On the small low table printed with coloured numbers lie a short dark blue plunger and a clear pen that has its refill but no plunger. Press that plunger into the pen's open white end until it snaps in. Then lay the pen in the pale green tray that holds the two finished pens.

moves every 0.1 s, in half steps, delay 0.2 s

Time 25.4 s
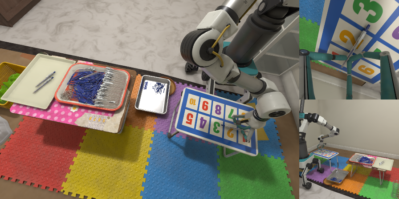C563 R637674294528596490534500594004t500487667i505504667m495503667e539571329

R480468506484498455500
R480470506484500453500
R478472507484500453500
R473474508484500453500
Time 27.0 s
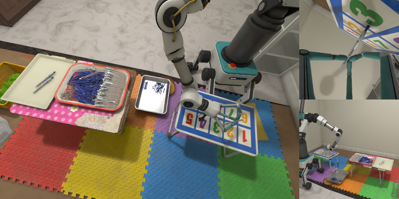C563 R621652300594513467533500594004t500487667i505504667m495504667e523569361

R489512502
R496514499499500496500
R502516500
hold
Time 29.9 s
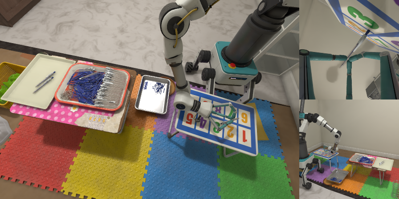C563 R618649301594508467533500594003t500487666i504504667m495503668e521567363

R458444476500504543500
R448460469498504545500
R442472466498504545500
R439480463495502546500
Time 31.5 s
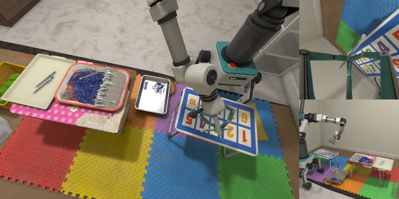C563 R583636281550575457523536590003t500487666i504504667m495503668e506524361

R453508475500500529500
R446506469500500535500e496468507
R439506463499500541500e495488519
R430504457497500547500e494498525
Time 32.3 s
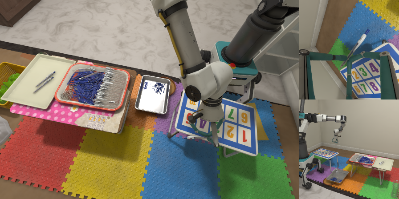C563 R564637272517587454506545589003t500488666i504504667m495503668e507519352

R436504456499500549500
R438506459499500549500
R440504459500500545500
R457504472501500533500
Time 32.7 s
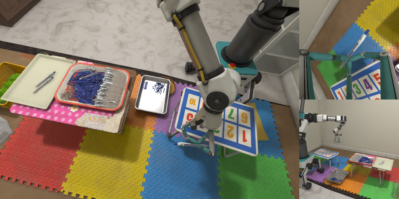C563 R551638265492588453493546588003t500488666i504504667m495503668e510520344

hold
R493504494
hold
R500504498
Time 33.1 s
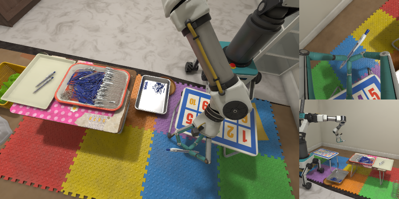C563 R543638261477585453485544588003t500488666i504504667m495503668e512521339

hold
B498500499
B490500498
B479500495
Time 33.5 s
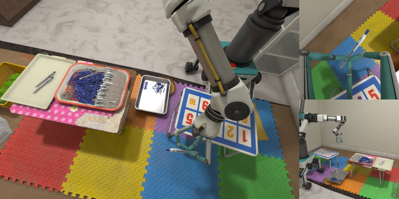C563 R543638260477585453485544588003t500488666i504504667m495503668e512521339

B469500492
B460500490
B451501489
B444501487
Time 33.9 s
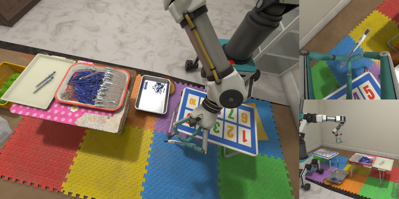C563 R541638273476585454486544589003t500488666i504504667m495503668e511521355

B439501485
B436501484
B434501484
B434501484
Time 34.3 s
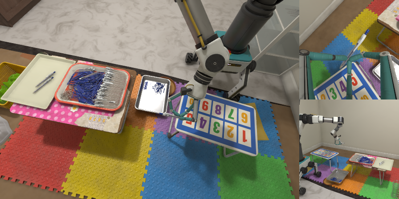C563 R537638303474585455490544589003t500488666i504504667m495503668e511521388

B437501484
B441501488
B447499486
B453499486
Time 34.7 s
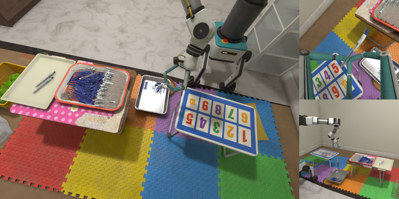C563 R535642334473586457494542590003t500488666i504504667m495503668e512520424

B461501490
B471501493
B481501496
hold
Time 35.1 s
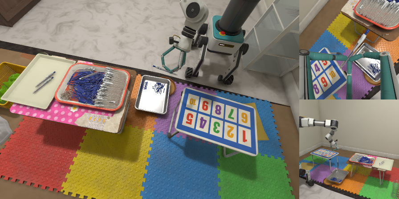C563 R532639360471586457497544590003t500488666i504504667m495503668e512520449

B499497500
B501491500
B501485500
B500479500
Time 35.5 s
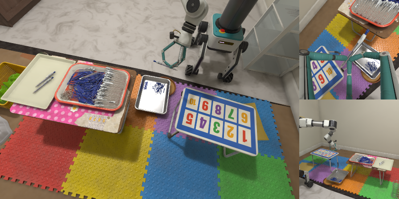C563 R532639364470585458498544590003t500488666i504504667m495503668e511520451

B500472500
B500466500
B500462500
B500457500
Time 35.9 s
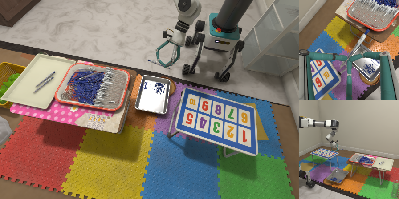C563 R522638366470585457498544590003t500488666i504504667m495503668e499520454

B500452500
B500447500
B500443500
B500439500
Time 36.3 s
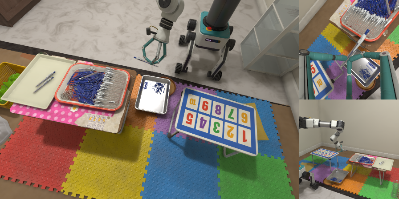C563 R502639370470586458498544590003t500488666i504504667m495503668e479520458

B500436500
B500434500
B500432500
B500430500
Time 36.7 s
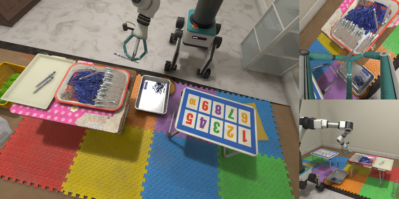C563 R475639375470586458498544590003t500488666i504504667m495503668e451520464

B500429500
B500429500
B500429500
B500430500
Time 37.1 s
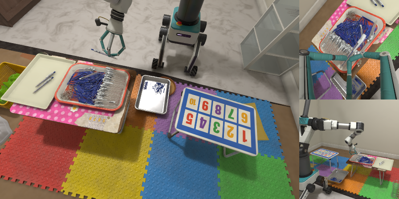C563 R445639381470586457498544590003t500488666i504504667m495503668e421520470

B500432500
B500434500
B500436500
B500439500
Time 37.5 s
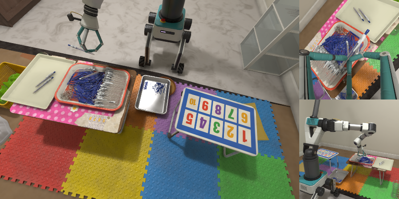C563 R414639387470586457498544590003t500488666i504504667m495503668e391520475

B500443500
B500447500
B500451500
B500456500
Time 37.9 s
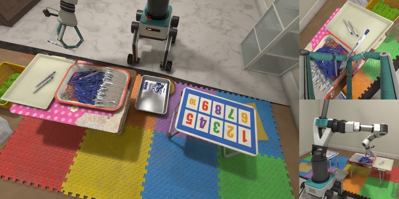C563 R389639393470586457498544590003t500488666i504504667m495503668e366520480

B500461500
B500467500
B500473500
B500479499
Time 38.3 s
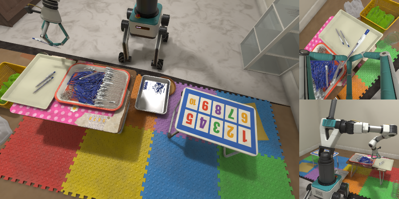C563 R370639396470586457498544590003t500488666i504504667m495503668e348520484

B500485500
B500491500
hold
hold
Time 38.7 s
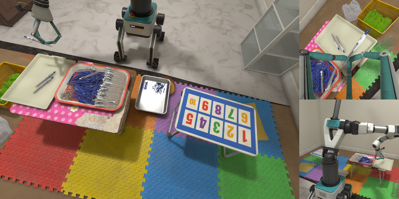C563 R362639398470586457498544590003t500488666i504504667m495503668e341519485

R494522490514500491500
R487548478527500482500
R479568468536500476500
R478572464539500472500
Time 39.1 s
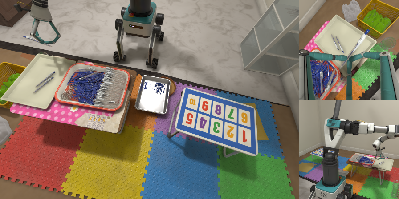C563 R361641398472588461499540592003t500488666i504504667m495503668e342520482

R478574462539500472500
R478576460537500472500
R482584463533500473500
R484588470528500476500
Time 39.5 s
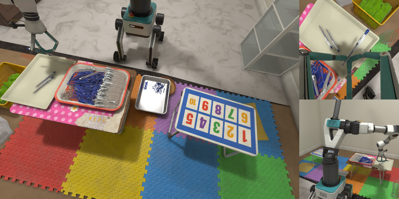C563 R358655393487598484504517599003t500488666i504504667m495503668e348526468

R492582480518500484500
R498570491
R502552499
R501536502
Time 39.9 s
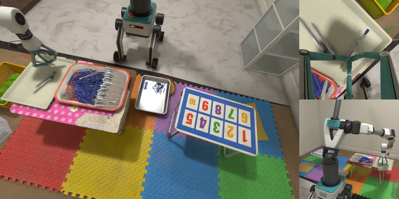C563 R356670389500600500505500600003t500488666i504504667m495503668e356540458

R501520502
hold
hold
hold
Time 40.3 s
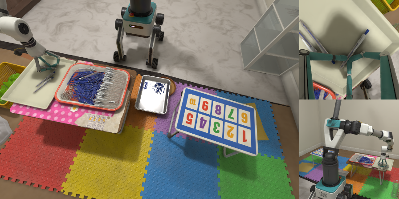C563 R356676389500600500505500600003t500488666i504504667m495504667e358543457

Rt500502500i498497499m503497498
Rt500499501i503500500m498500500
Rt500496502i509503501m492504501
Rt500495502i510504502m490505501
Ri510504502m490505501
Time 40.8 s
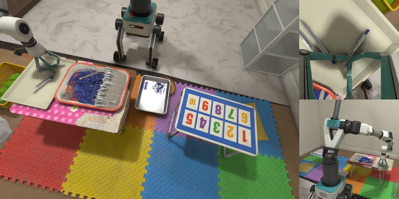C563 R356676389500600500505500600008t500486666i507505666m493505667e358543457

Rt500495502i506503501
Ri505502501m496502501
Rt500495503
R501490502
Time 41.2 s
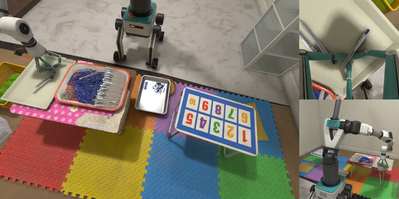C563 R356676389500600500505500600023t500484666i516509667m484509667e358543457

R501470502e494484499
R503444503t500498501i500501500e485464505
R503422503498500501500t500505498i495498498m504497498e476448515
R507412512490500506500t500508495i492496496m508495496
R515410524482500514500t500501499i499499499m501499499
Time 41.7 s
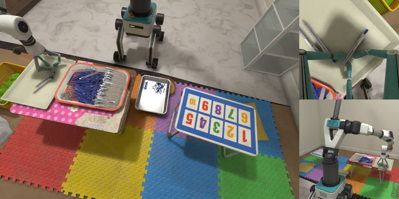C563 R356671389500600500505500600027t500481668i518510668m483510668e355537458

R524416536475500519500t500497501i502501501m498501501
R531428544470500524500i503502502m497502502e461446569
R535442545465500525500e467468570
R535450543465500525500
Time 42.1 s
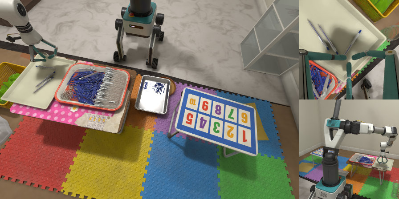C563 R358657392491599488504512599021t500483667i515508667m485508667e347524468

R534454541464500524500
R532456540464500524500
R525462533470500522500
R517474516480500514500
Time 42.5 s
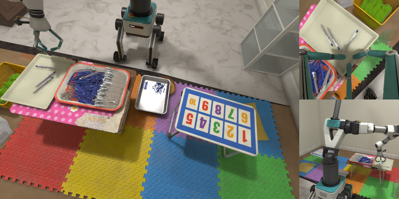C563 R363648399477592469501532595022t500483667i515509667m485509667e343522480

hold
hold
R501498502
hold
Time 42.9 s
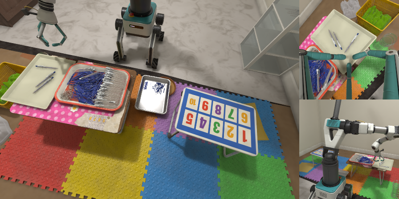C563 R365644401471586458498543590022t500483667i515509667m485509667e342522483

hold
hold
hold
hold
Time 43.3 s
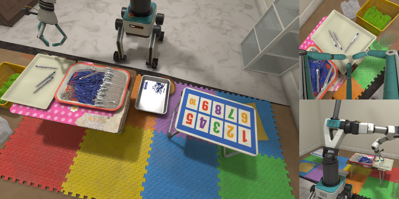C563 R365644401470586459498543590022t500483667i515509667m485509667e342522483

hold
hold
hold
hold
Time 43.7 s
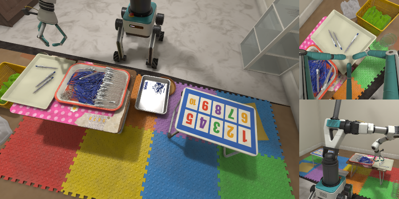C563 R365644401470586459498543590022t500483667i515509667m485509667e342522483

done
